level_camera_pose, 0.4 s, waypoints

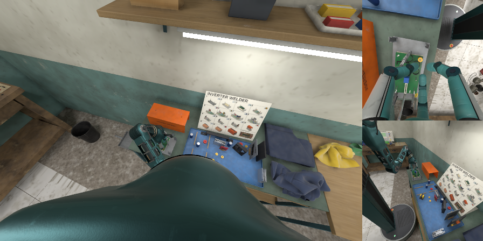R -124 720 287, 10 99 -8, -64 0 -77, 22, tips 0 -19 153, 16 9 152, -17 10 153. Base. Camera 852, 0 84 54, 100 0 0
R469680322510599492436500423022t500500500i500500500m500500500 B500500500

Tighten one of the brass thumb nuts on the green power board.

R469678322481598510420490441022t500501500m499500500
